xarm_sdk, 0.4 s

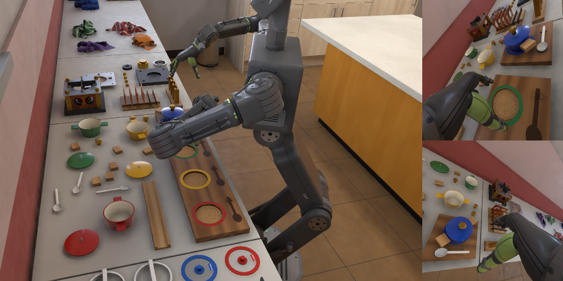R 387 -336 227, -1 0 -100, 100 0 -1, 96, tips 15 -12 123, 21 106 124, 4 106 125, -13 107 122, -28 104 102. L 328 -37 85, 0 0 -100, -93 37 0, 96, tips 14 11 123, 24 -103 125, 7 -104 125, -10 -40 66, -21 -40 59. Base. Camera 73 1199 936, 10 -82 -56, -99 -15 4
right.set_servo_cartesian([387.4, -336.1, 226.6, -179.3, -0.1, 90.2])
right.set_gripper_position(850)
right.move_thumb(15.0, -12.1, 123.1)
right.move_index(21.1, 105.7, 124.2)
right.move_middle(3.9, 106.3, 125.3)
right.move_ring(-12.5, 106.7, 121.6)
right.move_little(-28.2, 104.4, 102.2)
left.set_servo_cartesian([327.5, -37.0, 85.0, 179.8, -0.3, -111.5])
left.set_gripper_position(850)
left.move_thumb(14.5, 10.6, 123.1)
left.move_index(23.6, -102.9, 125.3)
left.move_middle(6.7, -104.2, 125.5)
left.move_ring(-9.6, -40.2, 65.9)
left.move_little(-21.1, -39.6, 59.1)
base.move(0.0, 0.0, 0.0)

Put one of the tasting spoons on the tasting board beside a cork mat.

right.set_servo_cartesian([387.3, -336.3, 226.5, -179.3, -0.2, 90.2])
right.move_thumb(14.9, -12.0, 123.1)
left.set_servo_cartesian([351.4, -5.8, 84.8, 179.7, -0.1, -116.2])
left.set_gripper_position(606)
left.move_thumb(14.8, -7.7, 124.9)
left.move_index(23.5, -89.7, 126.1)
left.move_middle(6.6, -90.0, 125.6)
left.move_ring(-9.6, -40.2, 66.0)
left.move_little(-20.9, -39.6, 59.1)
base.move(0.0, -0.1, 0.0)
